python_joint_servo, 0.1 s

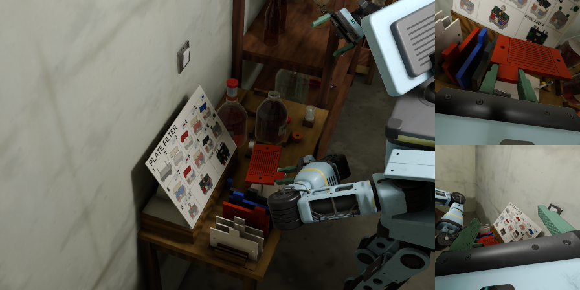R joints 59 59 -13 130 -79 47 -26, 393 -169 577, 47 88 -7, 81 -40 43, 110. L joints 79 25 -111 127 4 -107 -57, 407 103 175, 85 12 -51, 22 -97 12, 35. Torso joints 510. Base. Camera 67 1290 1544, 31 -64 -71, -90 -44 0
right.servo_j([1.022, 1.023, -0.233, 2.269, -1.378, 0.826, -0.452])
right.gripper.move(0.110)
left.servo_j([1.388, 0.439, -1.941, 2.220, 0.074, -1.859, -1.003])
left.gripper.move(0.035)
torso.move(0.510)
base.move(0.000, 0.000, 0.000)

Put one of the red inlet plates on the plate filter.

right.servo_j([1.023, 1.022, -0.233, 2.270, -1.378, 0.826, -0.451])
left.servo_j([1.384, 0.378, -2.043, 2.167, -0.037, -1.862, -1.040])
left.gripper.move(0.025)
